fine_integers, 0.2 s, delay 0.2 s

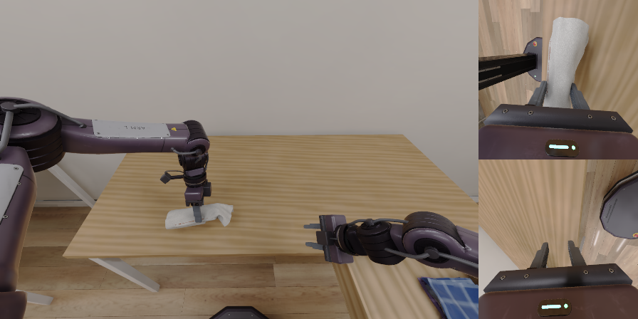R 357 -216 930, 40 34 -85, -91 0 -42, 38. L 436 132 924, -34 -1 -94, 94 2 -34, 45. Base. Head 0 45. Camera 136 -1 1482, 70 0 -71, 0 -100 0
35707,-21620,93029,-18998,17637,-865,3850,43597,13219,92443,-20070,-20578,3613,4533,0,0,0,-17,7859

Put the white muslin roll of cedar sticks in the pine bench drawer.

35732,-21634,93017,-19000,17637,-866,3850,43613,13204,92452,-20062,-20571,3603,4309,-282,-1578,18,-6,7856
